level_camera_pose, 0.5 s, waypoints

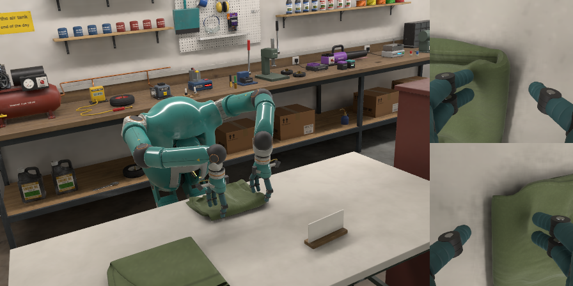R -50 733 1338, -6 99 12, -43 -14 89, 67, tips 0 -42 145, 12 41 147, -12 41 147. L 125 721 1412, -6 99 12, 44 14 -89, 60, tips 0 39 146, 12 -38 147, -12 -38 147. Base. Camera 781, -3 33 94, 100 8 0
R487683585494599512457486589067t500500500i500500500m500500500 L531680603494599512544514411060t500500500i500500500m500500500 B500500500

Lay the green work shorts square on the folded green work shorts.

R488688584494599512457487589057t500507500i500494500m500494500 L531685603494599512544513411053t500496500i500503500m500503500 B501500500
